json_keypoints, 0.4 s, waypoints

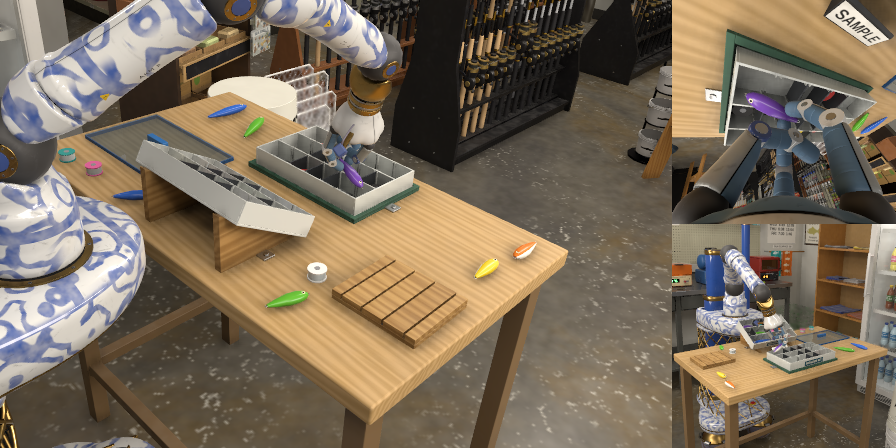R 615 -83 82, 15 32 -93, 10 94 34, 21, tips 0 28 102, 10 4 146, -14 8 147. Base. Camera -226 -800 647, 64 56 -53, 68 -73 6
{"arm": {"points": [596.8, -121.8, 194.6, 612.6, -102.3, 75.5, 616.8, -63.9, 89.4], "thumb": [0.0, 28.4, 101.7], "index": [10.3, 4.3, 145.7], "middle": [-13.8, 8.0, 147.3]}, "base": [0.0, 0.0, 0.000]}

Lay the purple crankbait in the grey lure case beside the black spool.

{"arm": {"points": [585.9, -131.0, 172.0, 609.5, -98.5, 58.2, 614.3, -74.8, 69.0], "thumb": [0.0, 28.5, 101.6], "index": [6.5, 4.6, 144.3], "middle": [-9.7, 7.0, 145.5]}, "base": [-0.1, 0.0, 0.000]}
